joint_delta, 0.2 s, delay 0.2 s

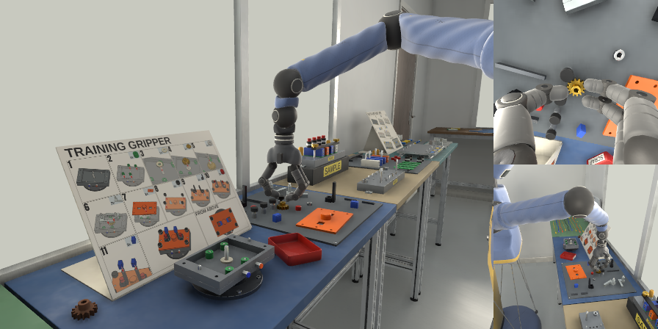R joints 115 41 -127 112 -64 9 -35, 715 -258 32, 1 0 -100, -97 -22 -1, 23, tips 0 -23 158, 15 22 161, -15 22 160. Torso joints 664. Base. Camera 185 647 342, 59 -79 -19, -80 -60 -1

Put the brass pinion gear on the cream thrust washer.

R468512531498480481508501t500500500i500500500m500500500 B500500500
